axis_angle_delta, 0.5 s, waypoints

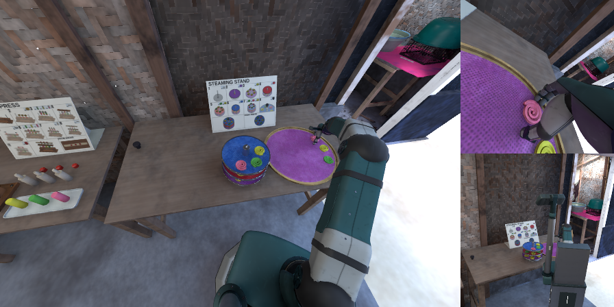R 801 -7 22, 0 0 -100, 100 -3 0, 61, tips 15 9 124, 21 85 125, 4 85 125. Base. Head 24 53. Camera 8 203 709, 55 25 -80, 41 -91 0

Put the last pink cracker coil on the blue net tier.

position: -0.3 0.1 -0.2; rotation: -0.66 -0.63 -0.40 0.1; gripper: 5.4; thumb: 0.0 0.6 0.0; index: 0.0 -0.5 0.0; middle: 0.0 -0.5 0.0
base: 0.0 0.0 0.0
